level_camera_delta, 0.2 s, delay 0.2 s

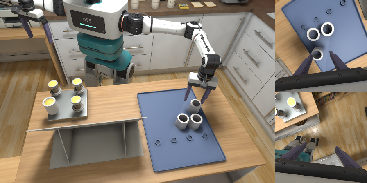R -529 605 916, 0 100 0, -94 0 35, 128. L 331 737 601, 0 100 0, -98 0 20, 75. Base. Camera 837, 3 75 66, 100 -5 0

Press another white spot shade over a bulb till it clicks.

R500500500 L521509502500500499500 B500500500
